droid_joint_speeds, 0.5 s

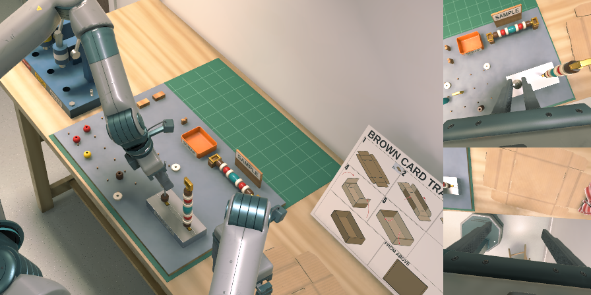R joints 111 74 -88 116 -74 107 -135, 463 -440 272, 0 0 -100, 0 -100 0, 128. L joints 116 11 -119 121 -102 62 106, 544 -9 127, 37 -4 -93, -10 -100 0, 23. Torso joints 674. Base. Camera -8 -986 1480, 40 54 -74, 84 -54 5

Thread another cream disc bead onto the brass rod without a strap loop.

[0.00, 0.00, 0.00, 0.00, 0.00, 0.00, 0.00, 0.00, -0.08, -0.03, -0.06, -0.01, -0.12, -0.02, 0.07, 1.00, 0.000, 0.000, 0.000, 0.000]
